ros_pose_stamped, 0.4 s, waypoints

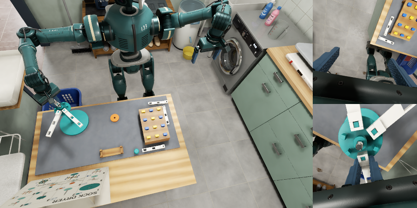R 343 -497 223, 1 1 -100, 62 -78 0, 19. L 414 302 463, 0 0 -100, 0 -100 0, 110. Base. Camera 920 -149 1070, -45 20 -87, 28 96 7
right_pose: {position: {x: 0.3425, y: -0.4971, z: 0.2232}, orientation: {x: -0.944, y: -0.330, z: -0.009, w: 0.002}}
right_gripper: {position: 0.0190}
left_pose: {position: {x: 0.4139, y: 0.3022, z: 0.4627}, orientation: {x: 1.000, y: 0.000, z: 0.000, w: 0.000}}
left_gripper: {position: 0.1100}
base: {forward: 0.0000, left: 0.0000, turn_left: 0.000}

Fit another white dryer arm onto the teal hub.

right_pose: {position: {x: 0.3425, y: -0.4972, z: 0.2232}, orientation: {x: -0.944, y: -0.330, z: -0.008, w: 0.003}}
right_gripper: {position: 0.0310}
left_pose: {position: {x: 0.4144, y: 0.3015, z: 0.4626}, orientation: {x: 1.000, y: 0.000, z: 0.000, w: 0.000}}
